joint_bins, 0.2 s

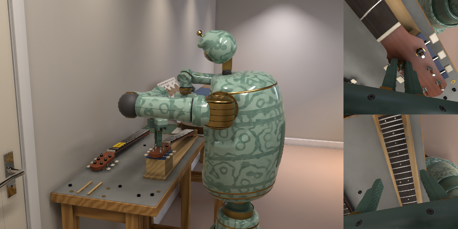R joints 113 96 -99 119 -129 119 -106, 339 -470 162, 0 0 -100, -100 1 0, 70. L joints 99 4 -94 103 123 -104 -10, 367 -54 123, 0 0 -100, -63 78 0, 14. Torso joints 325. Base. Camera -90 1447 606, 25 -94 -22, -97 -26 1

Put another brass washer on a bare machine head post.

128 128 128 128 128 128 128 161 128 128 128 128 128 128 128 55 128 128 128 128
